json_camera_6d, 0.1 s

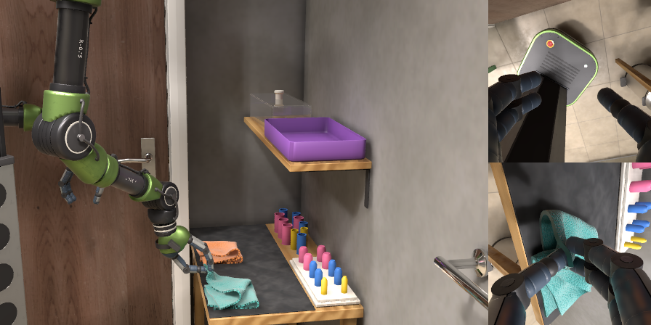R -99 275 1671, 72 62 29, 67 -74 -6, 0, tips 0 -7 146, 12 5 147, -12 5 148. L -448 100 1765, 0 97 24, 98 5 -18, 56, tips 0 37 145, 12 -36 147, -12 -36 146. Base. Camera 1480, 0 -97 -24
{"right": {"position": [-0.099, 0.275, 1.671], "rotation": [-0.177, -0.240, 0.955, 0.666, -0.744, -0.063], "gripper": 0.000, "thumb": [0.000, -0.007, 0.146], "index": [0.012, 0.005, 0.147], "middle": [-0.012, 0.005, 0.148]}, "left": {"position": [-0.448, 0.100, 1.765], "rotation": [0.183, -0.240, 0.953, 0.983, 0.047, -0.177], "gripper": 0.056, "thumb": [0.000, 0.037, 0.145], "index": [0.012, -0.036, 0.147], "middle": [-0.012, -0.036, 0.146]}, "base": [0.000, 0.000, 0.000]}

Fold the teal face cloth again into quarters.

{"right": {"position": [-0.085, 0.270, 1.662], "rotation": [-0.229, -0.230, 0.946, 0.665, -0.747, -0.021], "gripper": 0.000, "thumb": [0.000, 0.010, 0.138], "index": [0.012, -0.008, 0.141], "middle": [-0.012, -0.009, 0.141]}, "left": {"position": [-0.448, 0.100, 1.765], "rotation": [0.183, -0.240, 0.953, 0.983, 0.047, -0.177], "gripper": 0.056, "thumb": [0.000, 0.037, 0.145], "index": [0.012, -0.036, 0.147], "middle": [-0.012, -0.036, 0.146]}, "base": [0.000, 0.000, 0.000]}
